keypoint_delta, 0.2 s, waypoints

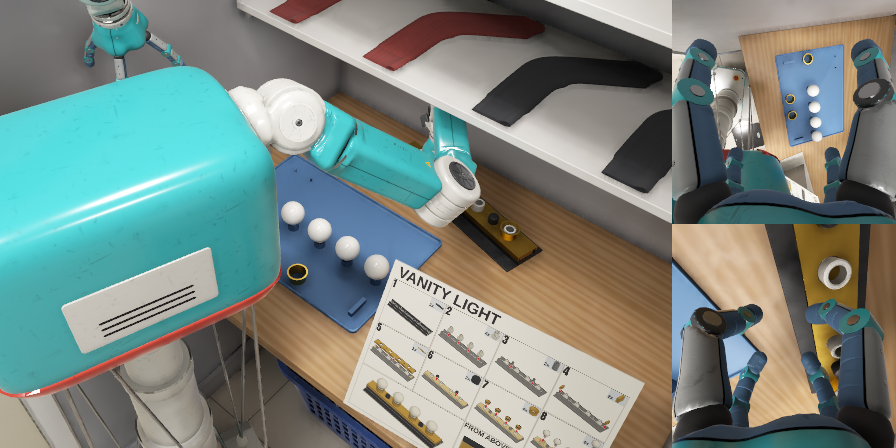R 250 1061 1116, 6 100 4, 90 -3 -43, 52, tips 0 -33 123, 33 0 123, 0 33 123, -33 0 123. L -311 647 942, 0 93 37, 4 -37 93, 126, tips 0 73 123, 73 0 123, 0 -73 123, -73 0 123. Base. Camera 1157, 1 73 68, 100 -2 0

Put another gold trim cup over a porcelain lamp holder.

R470499502504501490504499513i500500500m500500500r500500500 L500500500500500499500500499 B500500500
